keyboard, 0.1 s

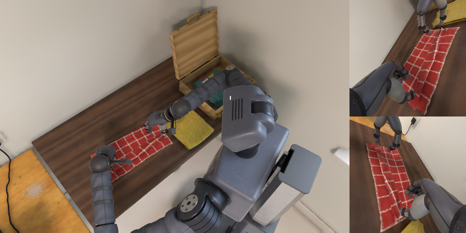R -44 1207 744, 0 100 1, -99 0 16, 38, tips 15 20 124, 21 73 125, 4 73 125, -13 73 122, -28 76 109. L -229 1207 586, 0 100 0, 7 0 -100, 37, tips 15 -21 125, 21 -73 126, 4 -73 125, -12 -74 122, -28 -76 110. Base. Camera 1266, 3 82 57, 100 -4 0

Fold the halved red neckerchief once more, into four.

R> d6 r2 s2 q3 L> d1 r2 s5 e4
